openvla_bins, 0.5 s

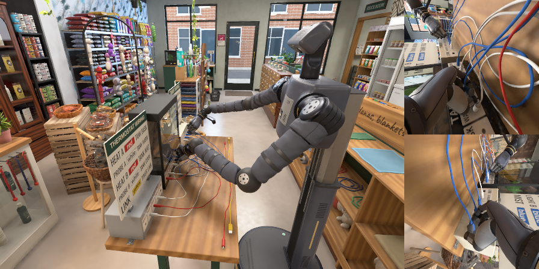R -99 -12 1485, -70 62 36, -11 41 -91, 0, tips 22 36 105, 19 58 107, 6 45 63, -11 43 55, -22 42 50. L -144 153 1127, -71 63 31, -12 33 -94, 0, tips 19 -41 104, 19 -51 107, 7 -45 62, -10 -43 56, -22 -42 51. Base. Camera 1526, 0 -91 -41

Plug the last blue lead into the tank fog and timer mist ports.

126 128 128 128 128 128 0 130 128 128 128 128 128 128 128 128 128 128 128 128 128 128 128 128 128 128 128 128 1 128 127 127 129 129 128 128 128 128 128 128 128 128 128 128 128 128 128
